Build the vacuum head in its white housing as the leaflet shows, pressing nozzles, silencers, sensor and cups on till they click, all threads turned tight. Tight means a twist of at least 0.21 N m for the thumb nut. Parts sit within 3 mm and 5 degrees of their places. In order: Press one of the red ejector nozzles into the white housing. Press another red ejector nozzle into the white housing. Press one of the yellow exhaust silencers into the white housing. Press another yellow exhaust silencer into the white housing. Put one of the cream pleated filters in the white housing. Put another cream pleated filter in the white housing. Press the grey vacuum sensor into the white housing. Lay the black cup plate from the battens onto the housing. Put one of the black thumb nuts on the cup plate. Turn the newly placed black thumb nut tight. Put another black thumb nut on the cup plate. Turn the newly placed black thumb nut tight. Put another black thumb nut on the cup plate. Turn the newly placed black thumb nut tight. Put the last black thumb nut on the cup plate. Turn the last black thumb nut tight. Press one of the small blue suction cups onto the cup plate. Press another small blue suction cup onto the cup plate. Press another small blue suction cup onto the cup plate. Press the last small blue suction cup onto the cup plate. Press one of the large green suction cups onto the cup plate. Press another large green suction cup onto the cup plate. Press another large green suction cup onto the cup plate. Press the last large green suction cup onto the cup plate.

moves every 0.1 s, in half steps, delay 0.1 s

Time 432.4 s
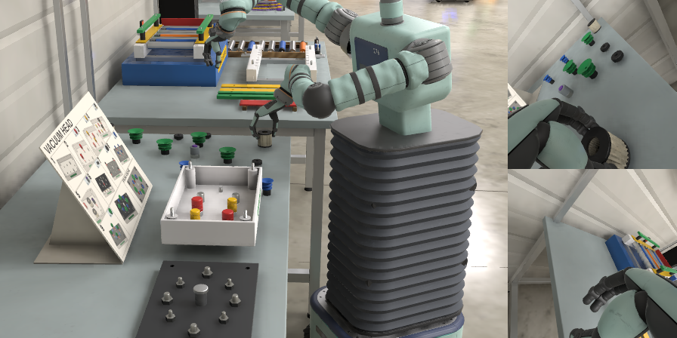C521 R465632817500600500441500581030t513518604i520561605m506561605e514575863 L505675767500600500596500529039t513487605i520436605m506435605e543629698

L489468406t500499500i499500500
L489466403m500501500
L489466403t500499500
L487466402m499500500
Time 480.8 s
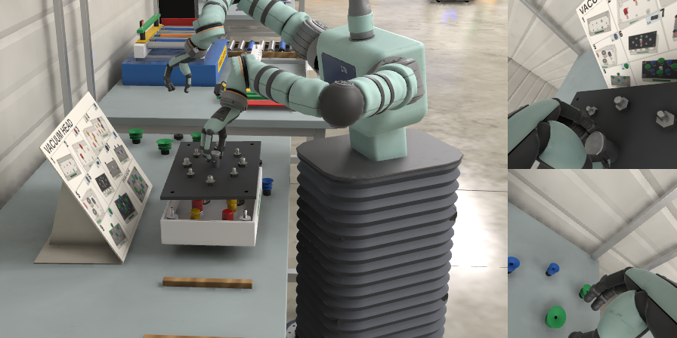C521 R445632743500600500412500547037t513515604i520564605m505564605e483571803 L477642629500600500558500581015t513475604i520446605m506448605e544600596

hold
L503490500m499508496
hold
hold
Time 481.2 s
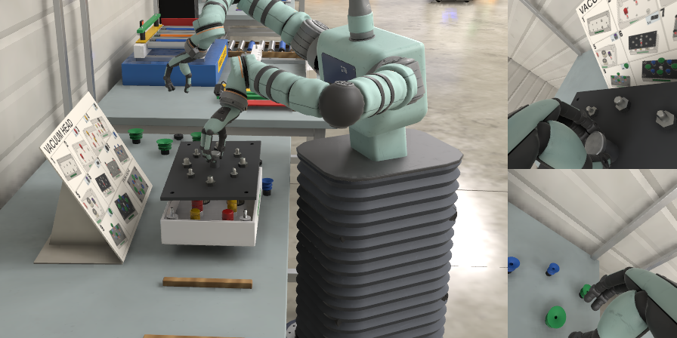C521 R445632743500600500412500547037t513515604i520564605m505564605e483571803 L477641629500600500558500581015t513475604i520446605m505448605e544600595

hold
L502496501499498502500
L502500501
L504504501499498502500
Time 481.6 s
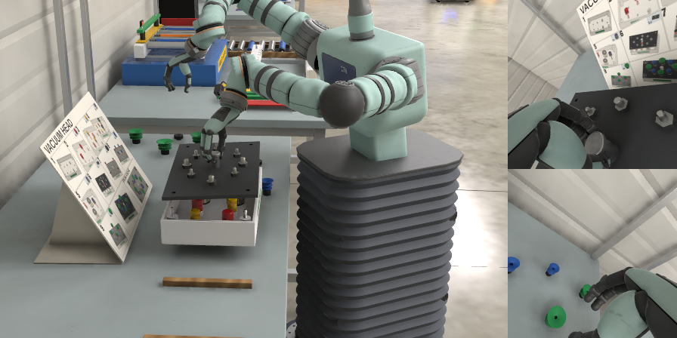C521 R445632743500600500412500547037t513515604i520564605m505564605e483571803 L477642629500600500558500582015t513475604i520446605m505448605e544601596

L504510501499496502500
L504512501499496502500
L503510500500496503500
L503506500
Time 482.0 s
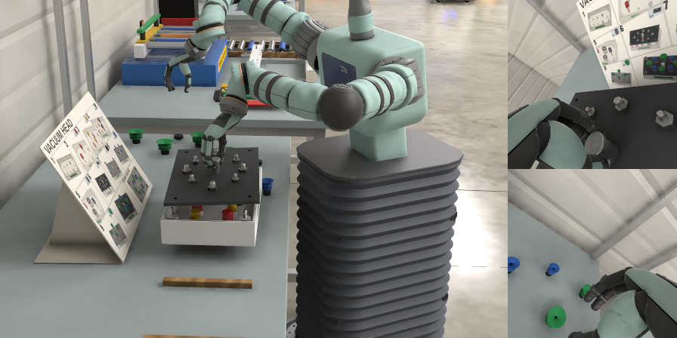C521 R445632743500600500412500547037t513515604i520564605m505564605e483571803 L477646629499600499556501583015t513475604i520446605m505448605e543603596

L504502501499498502500
hold
hold
hold
